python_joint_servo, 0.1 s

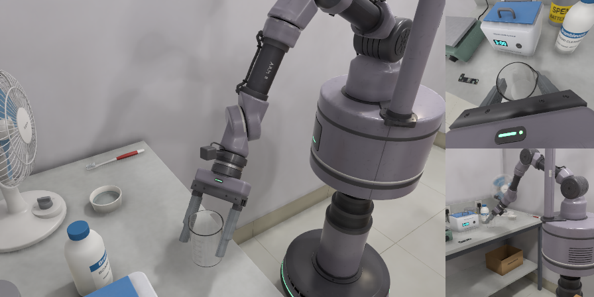R joints -49 56 96 119 24 28, 399 541 889, 19 66 -72, 96 -27 0, 73. Torso joints 174. Camera 257 1013 1433, 17 -82 -54, -98 -20 -1
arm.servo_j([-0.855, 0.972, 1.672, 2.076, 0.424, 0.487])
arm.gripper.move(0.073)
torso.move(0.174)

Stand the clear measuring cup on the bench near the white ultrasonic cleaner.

arm.servo_j([-0.915, 0.998, 1.643, 2.158, 0.398, 0.461])
arm.gripper.move(0.055)
